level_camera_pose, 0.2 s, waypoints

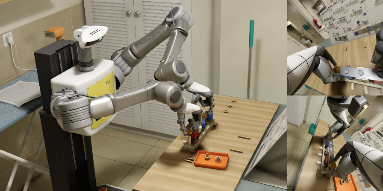R 135 848 1492, 3 100 3, 79 -4 61, 17, tips 15 27 134, 17 74 135, 7 47 80, -11 43 71. L 207 848 1628, 4 100 0, -99 4 -11, 17, tips 15 -27 134, 16 -74 136, 7 -47 80, -11 -44 71. Base. Camera 954, -2 42 91, 100 6 0
R534712623503600503579496561017t500500500i500500500m500500500r500500500 L552712657504600500401504489017t500500500i500500500m500500500r500500500 B500500500

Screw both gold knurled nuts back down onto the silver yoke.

Ri500499500 Lt501501500
